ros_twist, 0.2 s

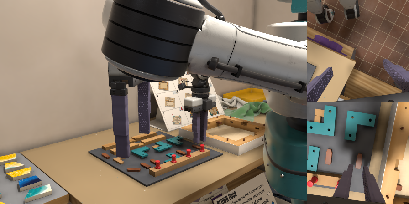R 336 -399 50, 0 0 -100, -57 -82 0, 24. L 405 151 241, 0 0 -100, 0 100 0, 128. Base. Camera 206 727 458, 26 -94 -23, -97 -26 -2

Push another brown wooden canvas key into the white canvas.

right_twist: {linear: {x: -0.001, y: -0.004, z: -0.016}, angular: {x: 0.00, y: 0.00, z: 0.00}}
right_gripper: {position: 0.024}
left_twist: {linear: {x: 0.000, y: 0.000, z: 0.000}, angular: {x: 0.00, y: 0.00, z: 0.00}}
left_gripper: {position: 0.128}
cmd_vel: {linear: {x: 0.000, y: 0.000}, angular: {z: 0.00}}
